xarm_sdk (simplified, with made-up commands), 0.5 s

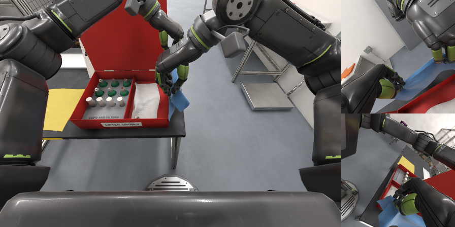R 357 -6 215, -1 0 -100, 1 100 0, 0, tips 16 43 122, 23 55 125, 4 55 125, -12 50 121, -28 52 109. L 528 -6 215, 0 0 -100, 1 100 0, 0, tips 16 -47 123, 28 -52 126, 4 -54 125, -13 -48 122, -27 -50 109. Base. Head 0 55. Camera 95 -3 471, 57 0 -82, 0 -100 0
right.set_servo_cartesian([356.6, -5.6, 214.6, 179.7, -0.5, 179.3])
right.set_gripper_position(0)
right.move_thumb(16.3, 42.8, 122.3)
right.move_index(22.8, 54.9, 125.2)
right.move_middle(3.8, 54.8, 124.7)
right.move_ring(-12.2, 50.1, 121.5)
right.move_little(-27.8, 51.8, 109.1)
left.set_servo_cartesian([527.9, -5.5, 215.0, -179.8, 0.0, 179.7])
left.set_gripper_position(0)
left.move_thumb(15.9, -46.6, 123.0)
left.move_index(27.8, -51.9, 125.6)
left.move_middle(4.3, -54.0, 124.6)
left.move_ring(-12.6, -48.2, 121.7)
left.move_little(-27.4, -50.1, 109.4)
base.move(0.0, 0.0, 0.0)
head.move(0.0, 55.1)

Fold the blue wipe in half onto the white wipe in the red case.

right.set_servo_cartesian([356.3, -3.6, 214.7, 179.8, -0.5, 179.2])
right.move_thumb(18.2, 66.1, 110.5)
right.move_index(20.1, 39.5, 118.3)
right.move_middle(4.4, 47.8, 121.4)
right.move_ring(-12.2, 49.7, 121.3)
left.set_servo_cartesian([528.1, -3.4, 215.1, -179.7, 0.1, 179.7])
left.set_gripper_position(3)
left.move_thumb(18.9, -71.7, 109.1)
left.move_index(19.9, -36.3, 118.1)
left.move_middle(4.3, -47.2, 121.1)
left.move_ring(-12.7, -48.4, 121.1)
left.move_little(-27.7, -50.8, 108.8)
base.move(0.0, -9.9, 0.0)
head.move(0.1, 55.0)
